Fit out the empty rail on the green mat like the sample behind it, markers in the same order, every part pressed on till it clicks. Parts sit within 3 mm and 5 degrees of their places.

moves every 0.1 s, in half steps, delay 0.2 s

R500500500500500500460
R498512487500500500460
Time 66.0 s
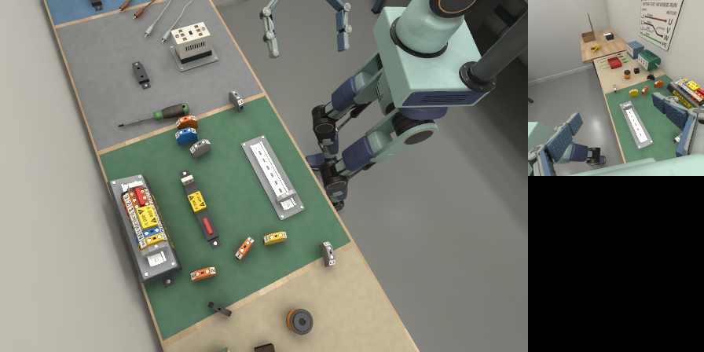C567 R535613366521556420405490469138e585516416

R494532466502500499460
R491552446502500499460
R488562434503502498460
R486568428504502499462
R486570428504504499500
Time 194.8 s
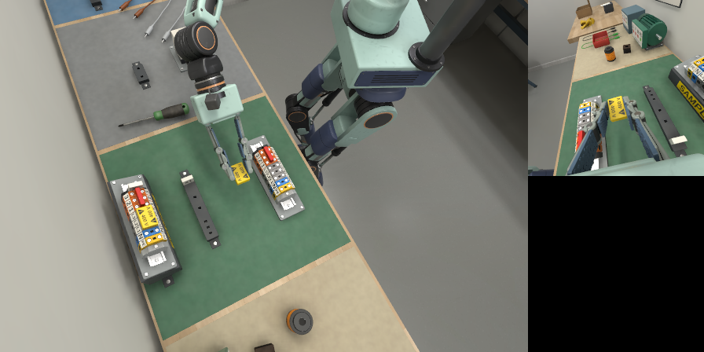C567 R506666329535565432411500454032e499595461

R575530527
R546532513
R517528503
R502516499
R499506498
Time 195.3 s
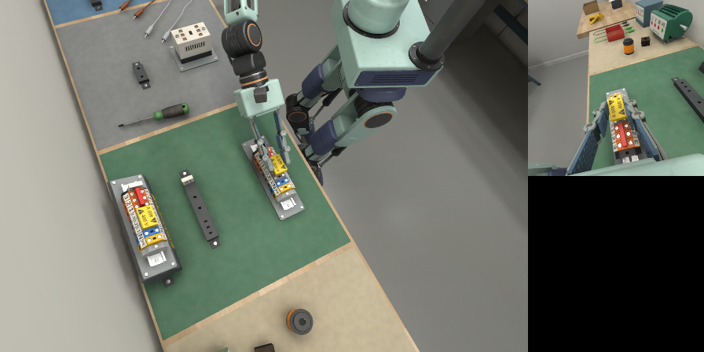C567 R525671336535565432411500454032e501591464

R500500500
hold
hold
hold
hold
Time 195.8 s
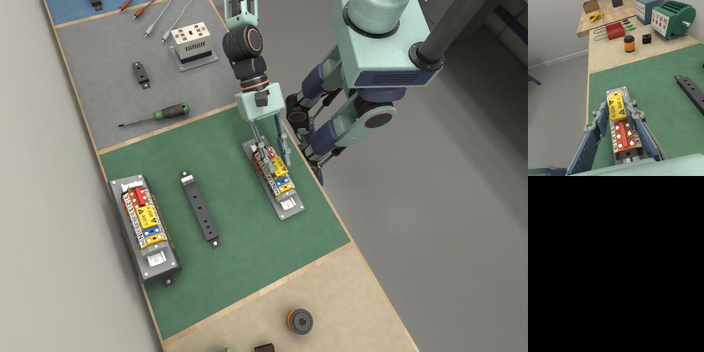C567 R525673336535565433411500454032e501591463

R500506500497500499500
R497510499
R497512499
R500512500
R500512500
R500512500
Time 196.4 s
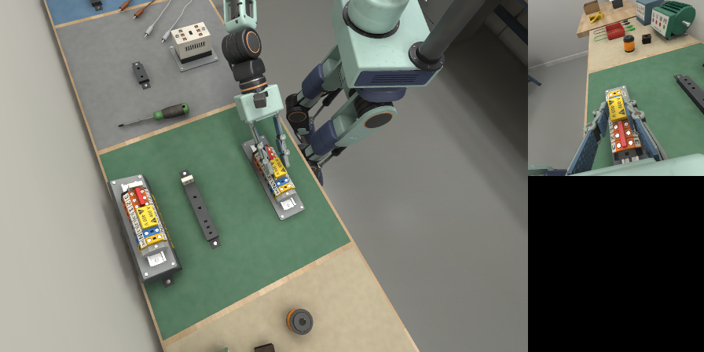C567 R525675336536564432411500454032e501594464

hold
R498508501501500502500
hold
hold
R500504500
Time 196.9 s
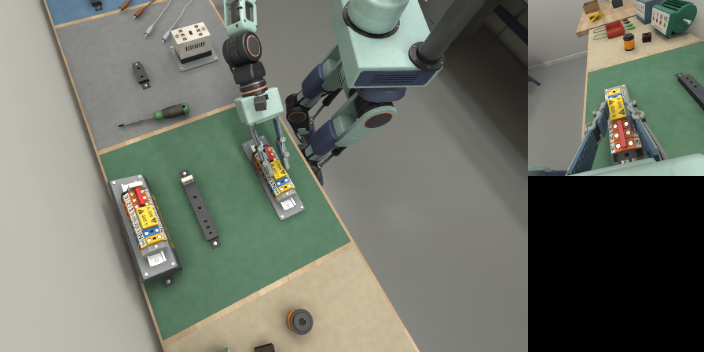C567 R525677336535564432411499454032e500595463

R500508500
R501512497
R501516497e497510495
R501520497e497512495
R502522496
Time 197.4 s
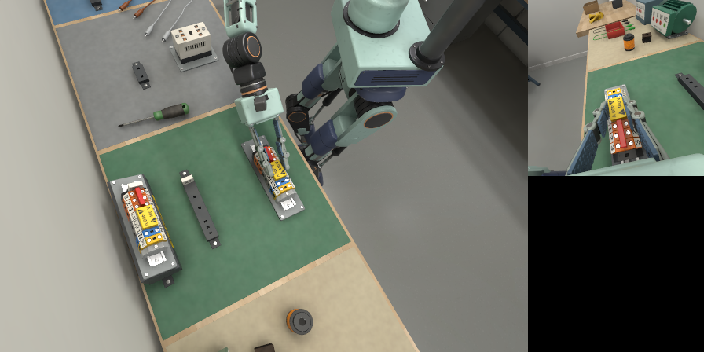C567 R525677336536563431411500454032e500597463

hold
hold
R499510498
R498498501
R498496501
hold
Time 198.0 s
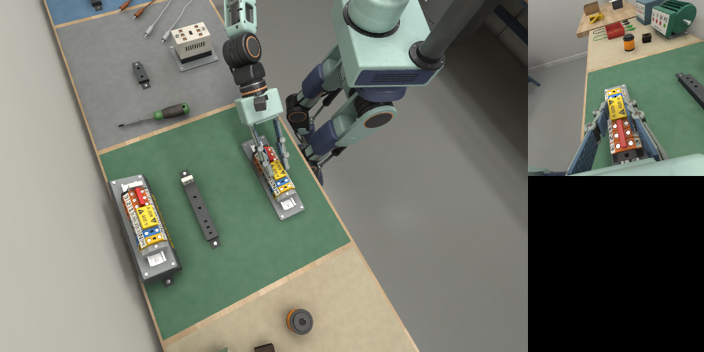C567 R525678336536563431411500454032e501597464

hold
R498496501501500502521
hold
hold
hold
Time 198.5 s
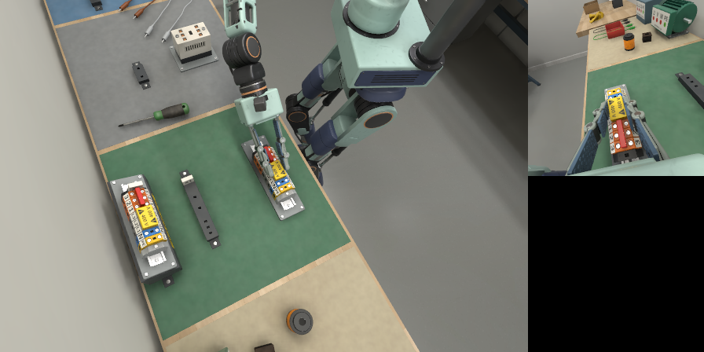C567 R525677336536564432411500454035e500596463

hold
hold
hold
hold
R493476500500500500497
R480454499
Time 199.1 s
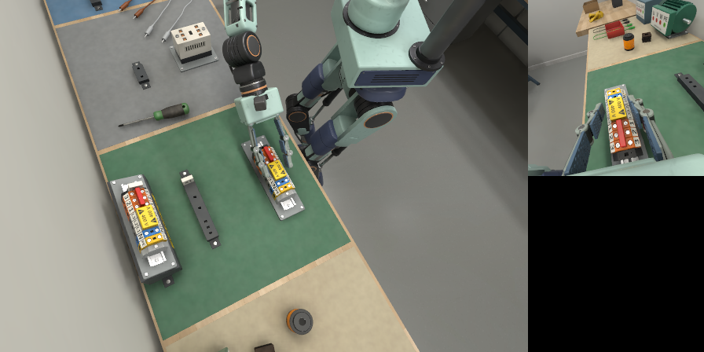C567 R525677336535564432411499454053e500595463

R448460498e506508517
R417476497e502532511
R402490497e497540499
R401498498e495540492
R402502497e490532480
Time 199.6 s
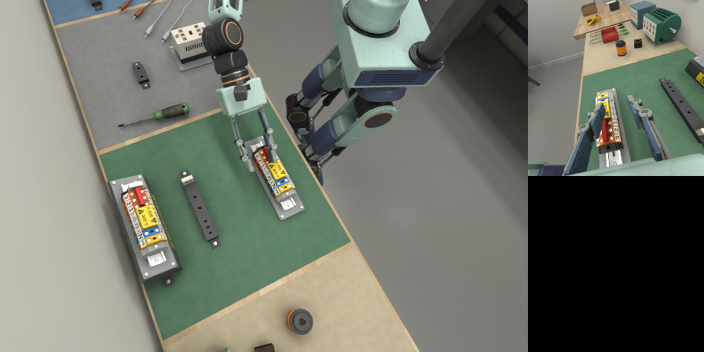C567 R509669335536564432412500453050e501598465

R402502497e489524476
R404502496e488522470
R402502497e486522464
R401506498501502502500e485518459
R407516496e484524450
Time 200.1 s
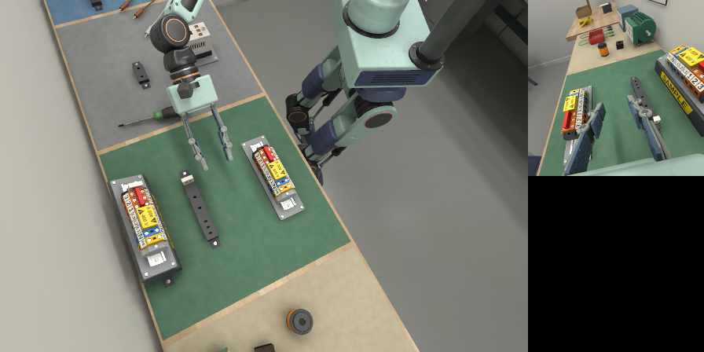C567 R482669335536564432412500453050e498606458

R428536497e489528457
R451558498e493536464
R478552500e498530482
R493530500501502502500e501516494
R500516500
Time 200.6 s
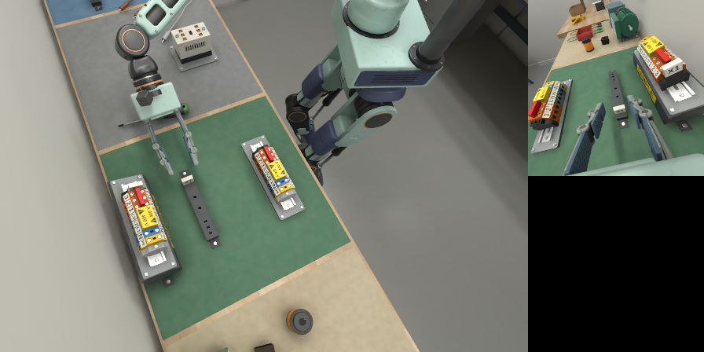C567 R465678334536564432412500453050e495614447

hold
hold
hold
hold
R506522491
R512542482501498497500
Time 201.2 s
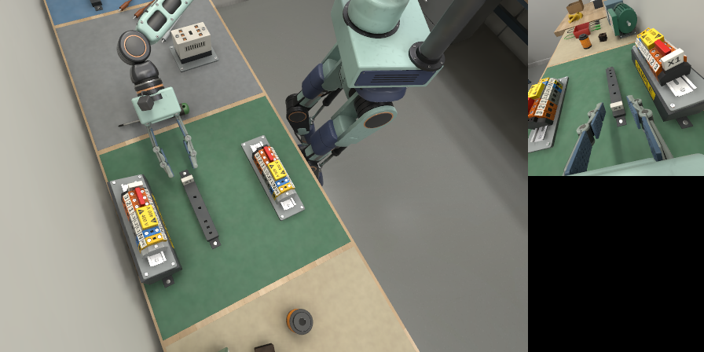C567 R465680334535564432411500454050e495615447

R514544481
R508530487
R504514495
hold
hold
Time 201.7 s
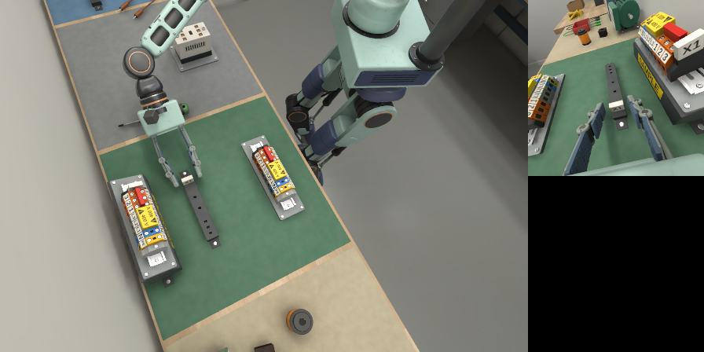C567 R468688330537564432412501453050e495620443

R500500500500500500467
hold
hold
hold
hold
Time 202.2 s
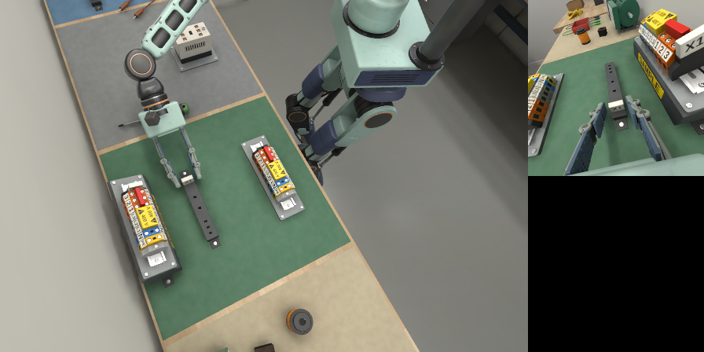C567 R467689330537564432412501453033e495620443

hold
hold
hold
R501480502500500500500
R504458502e499480513
R509422506e499462524
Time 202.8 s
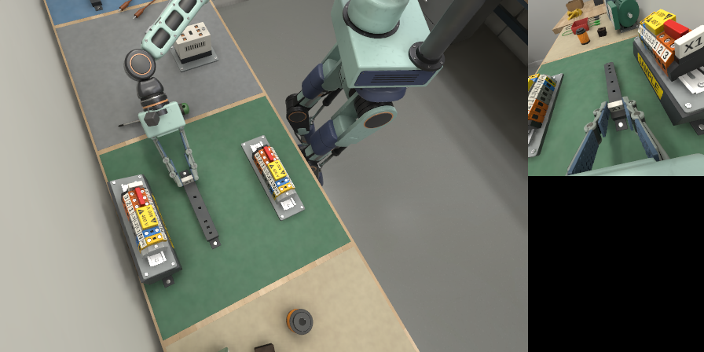C567 R467689330536564432412501453030e495619443

R522388512e502446539
R547388532e510442563
R567456537e520464575
R581482540e527478578
R589490545e529486570
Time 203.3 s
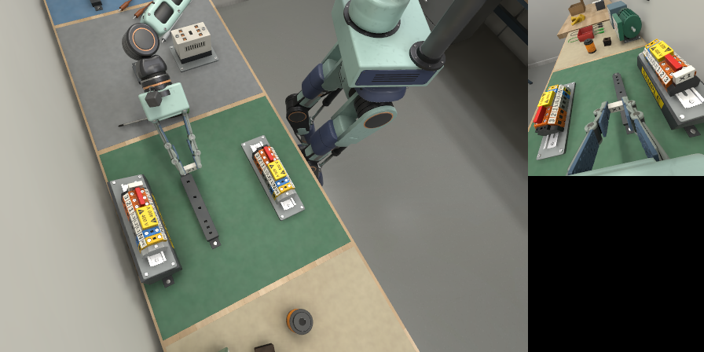C567 R474672334535565432411500454029e497608456

R586498544500498500500e530486564
R586502544
R587500546
R585498542499500498500e535484554
R583504539e536490551
